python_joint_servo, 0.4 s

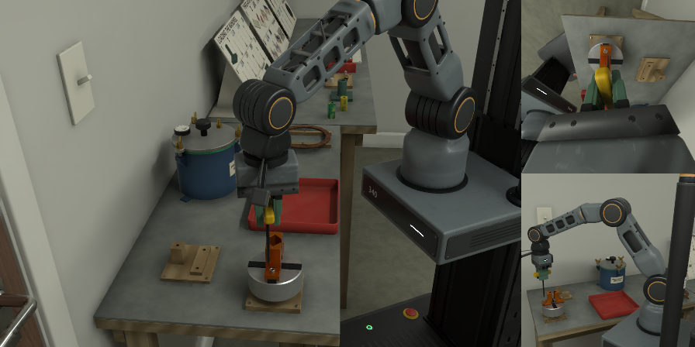R joints -20 28 86 0 65 126, 530 174 205, 0 -1 -100, 96 -27 1, 15. Torso joints 478. Base. Camera 783 845 679, -30 -82 -48, -93 36 -4
arm.servo_j([-0.356, 0.495, 1.508, -0.007, 1.138, 2.202])
arm.gripper.move(0.015)
torso.move(0.478)
base.move(0.000, 0.000, 0.000)

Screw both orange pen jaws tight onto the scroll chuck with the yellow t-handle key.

arm.servo_j([-0.247, 0.609, 1.305, -0.005, 1.226, 1.357])
arm.gripper.move(0.000)
